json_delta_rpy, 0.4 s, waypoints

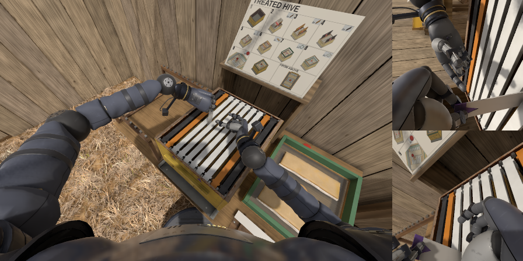R 527 -126 337, 69 69 -20, 65 -72 -23, 50, tips 15 2 124, 15 92 125, 6 43 74, -10 40 66, -22 38 59. L 576 -68 361, 54 -55 -64, 70 72 -3, 0, tips 16 -42 123, 16 -53 125, 6 -45 63, -10 -43 56, -22 -42 51. Base. Head 0 54. Camera 123 0 807, 58 0 -81, 0 -100 0

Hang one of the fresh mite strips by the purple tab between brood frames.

{"right": {"position": {"x": 2.1, "y": 1.4, "z": 23.1}, "rotation": {"roll": -0.6, "pitch": -6.8, "yaw": 1.9}, "grip": 0.38, "thumb": {"thumb_x": 0.2, "thumb_y": 9.3, "thumb_z": -9.5}, "index": {"index_x": 0.1, "index_y": -9.8, "index_z": -10.4}, "middle": {"middle_x": 0.3, "middle_y": -0.2, "middle_z": -0.3}, "ring": {"ring_x": 0.0, "ring_y": 0.0, "ring_z": -0.1}, "little": {"little_x": -0.7, "little_y": 0.1, "little_z": -0.1}}, "left": {"position": {"x": 0.5, "y": 0.4, "z": 58.9}, "rotation": {"roll": 0.0, "pitch": 0.1, "yaw": 0.0}, "thumb": {"thumb_x": 3.2, "thumb_y": -18.2, "thumb_z": -8.4}, "index": {"index_x": 4.1, "index_y": 19.2, "index_z": -8.3}, "middle": {"middle_x": 0.0, "middle_y": 0.0, "middle_z": -0.1}, "ring": {"ring_x": -0.2, "ring_y": 0.7, "ring_z": -0.1}, "little": {"little_x": 0.6, "little_y": 0.8, "little_z": 0.5}}, "base": {"forward": 0.2, "left": 0.0, "turn_left": 0.0}, "head": {"pan": -0.2, "tilt": -0.2}}
